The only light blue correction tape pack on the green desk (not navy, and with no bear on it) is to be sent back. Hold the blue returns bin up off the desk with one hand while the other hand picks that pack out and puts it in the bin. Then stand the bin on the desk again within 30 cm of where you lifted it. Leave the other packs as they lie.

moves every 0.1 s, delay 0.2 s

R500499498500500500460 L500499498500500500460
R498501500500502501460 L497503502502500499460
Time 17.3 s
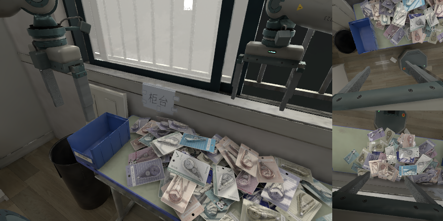C532 R571568368500600500415500553128e595515287 L436565351500600500585500447128e368501300

R495505502500505501462 L492510507505499497460
R490511505500510503500 L486519514510499494460e479524487
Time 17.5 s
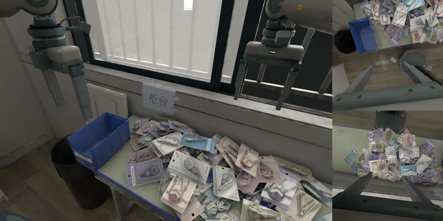C532 R570568368500600500415500553088e595515287 L436565351500600500585500447088e368501300

R484517508500515504500 L479529520514498492500e473529475
R480521510500519505500 L475534525518498490500e470535468
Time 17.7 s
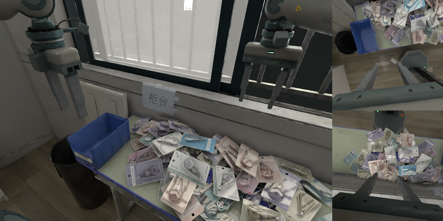C532 R569570369499600500418499557072e594516288 L434568353503600504585500448048e364505298

R478523511500521505500 L472537527520498489500e470539463
R478524512500522505500 L471538529520498489500e472537460
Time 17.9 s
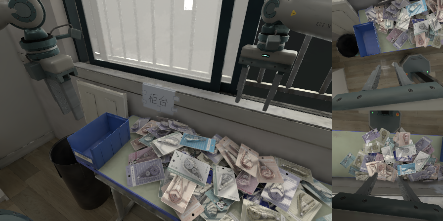C532 R566573370496600500423497564072e593518289 L430573357508599513586500449048e360510293

R478524513500523506500 L470539530521498489500e477532458
R477525513500523506500 L470539530521498489500
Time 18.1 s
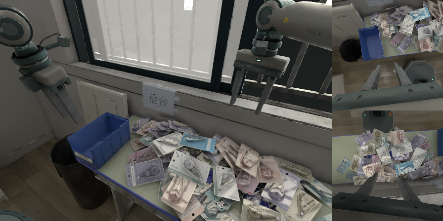C532 R564576372494600500430496571072e592519290 L427578361513597521586499449048e357514290

R478525514500523506500 L469539530521498489500
R477525514500523506500 L468538529521498489500
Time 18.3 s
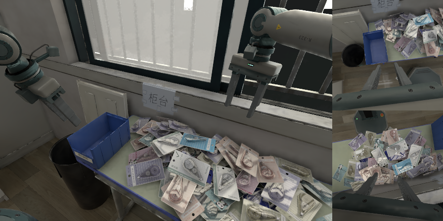C532 R559581375490600501442494581072e590523293 L421586367521592535587499451048e351521279

R476526514500523506500 L468538529521498489500
R476525514500523506500 L467538529522497488500
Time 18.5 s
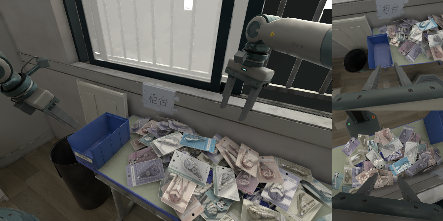C532 R555585378487599502453492588072e588526295 L416592373526585545587499451048e349526273

R477525514500523506500 L467538529522497488500
R477525514500523506500 L466537529521497489500e490539485
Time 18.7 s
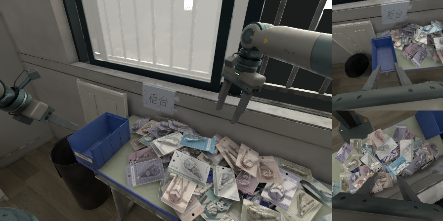C532 R552590380484599504466491593072e587529296 L411599378531578555588499452048e347530269

R477525514500524506500 L468536528521498489500e491545492
R477525514500524506500 L471532525519498490500
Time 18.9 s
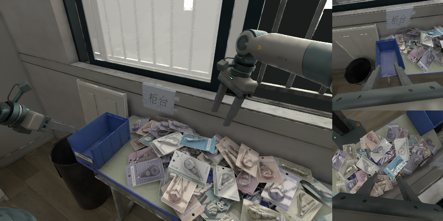C532 R548594383482598506478490597072e585531297 L406605383536568564588498453048e346536266

R477525514500523506500 L476526519515498492500
R481521512500520506500 L483517513510498495500
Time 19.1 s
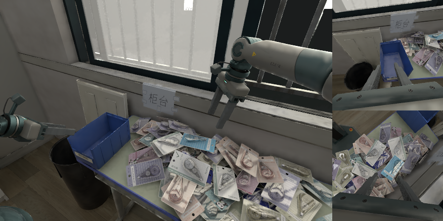C532 R544598385480598508492490599072e584534298 L402611387539558571588497453048e344543264

R488513507 L490508506
R495505503
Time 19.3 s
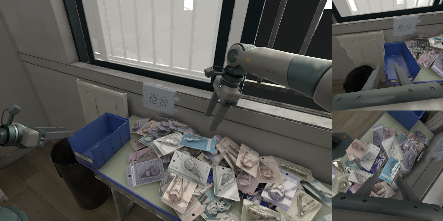C532 R541602388478597510505491599072e583536299 L398615390541552575589497454048e344549264

hold
hold
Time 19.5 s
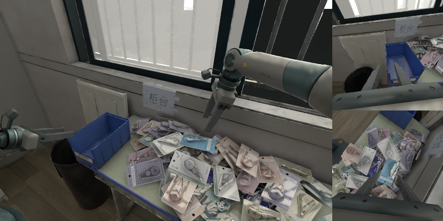C532 R539604389477597511510491599072e583537300 L397615391541550577589497454048e344552263

hold
L500499499
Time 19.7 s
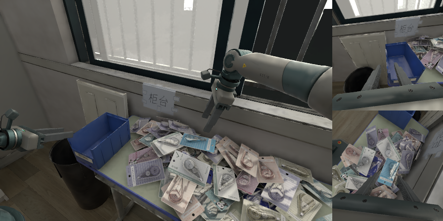C532 R539604389476596512510490599072e582538300 L397616391541550577589497454048e343552264

hold
R500498497
L501497498
R501498497 L501497497
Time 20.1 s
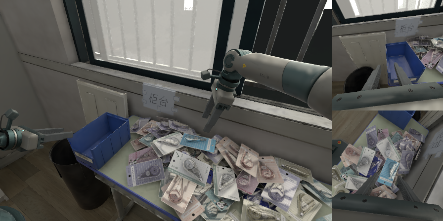C532 R539604389476596512510490599072e582538300 L397616391541550576589497455048e344551264

R501498497
hold
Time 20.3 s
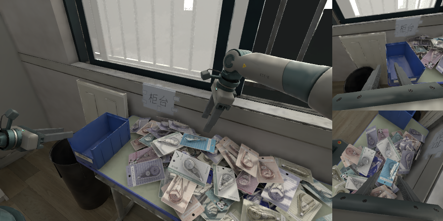C532 R539604389476596512510490599072e583537300 L397615391541550576589497455048e344551263

hold
hold
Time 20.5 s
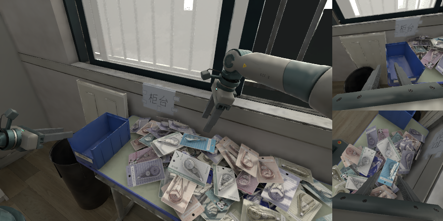C532 R539604389476596512510490599072e583537300 L397615390541550576589497455048e344551263

L504505507
L507512517e501501529
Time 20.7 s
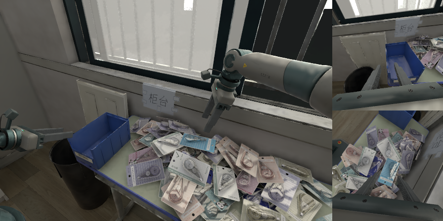C532 R539604388476596512510490599072e583537300 L397615390541550576589497455048e344551263

Re497503501 L513522531e502509545
L518528541e503527550
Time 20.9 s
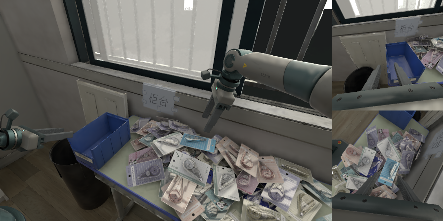C532 R539603389476596512510490599072e583537300 L398617393541550577589497455048e344551266

L522530545
L523529544
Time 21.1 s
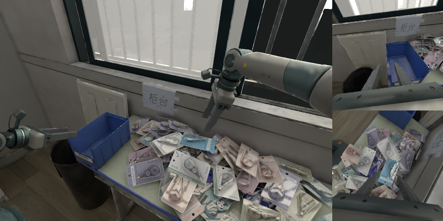C532 R539603389476596512510490599072e583537300 L400621399541550576589497454048e344553274

L519522537
L515516527
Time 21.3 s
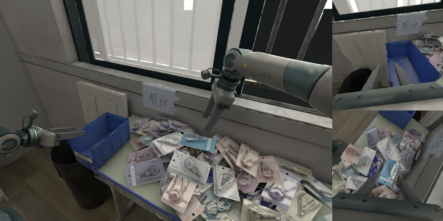C532 R539603388476596512510490599072e583537299 L404626406541550576589497454048e345560281

L509508516
hold
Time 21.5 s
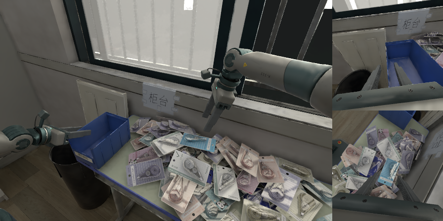C532 R539603388476596512510490599072e583537299 L407629411541550576589497454048e347564287

R500499498
L500499499500500500460
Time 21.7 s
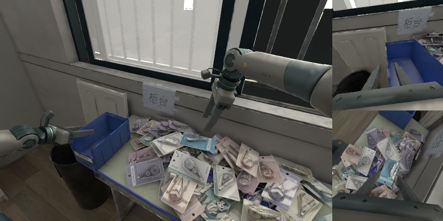C532 R539603388476596512510490599072e583537299 L408631413541550576589497454048e347566289

L500499499500500500460
L501499499500500500460
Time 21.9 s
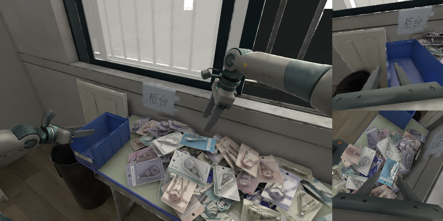C532 R539603388476596512510490599072e583537299 L408631413541550576589497454046e347566289

L501499499500500500485
hold
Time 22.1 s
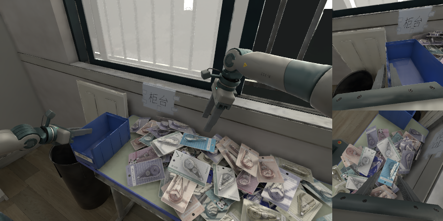C532 R539603388476596512510490599072e583537299 L408631413541550576589497454003e347566290

hold
R498503501501503501500 L500487498
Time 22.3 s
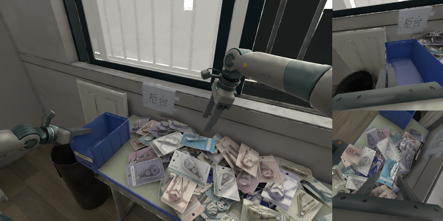C532 R539603388476596512510490599072e583537299 L408631414541550576589498454003e347566289

R495507503501507502500 L500474498
R490515507501512504500 L501453498e498485494
R487519510501515506500 L505438497e497484491
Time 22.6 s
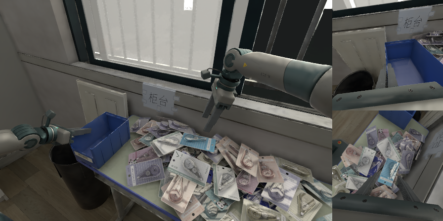C532 R539604389476596512511490599072e583538299 L408630413540551576589498454003e347564289

R485523512501517508500 L511430492e497489488
R485523513501518508500 L520432486502502498500e497493487
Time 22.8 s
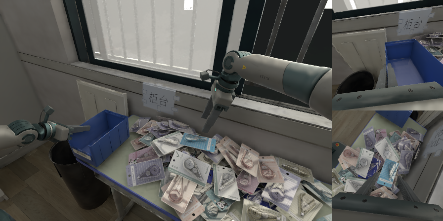C532 R537606390475596514518490598072e583539300 L408623413540551576589498454003e346562287

R488519510501515506500 L533443476502509498500e498496490
R491513507501511504500 L547457467501516498500e498498492
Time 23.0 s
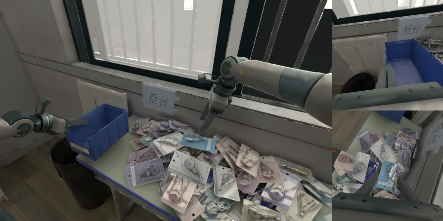C532 R535609392473595516525491596072e583541300 L408615413540552576589498454003e346560286

R495507503 L557473460501522498500
L562484456501524499500
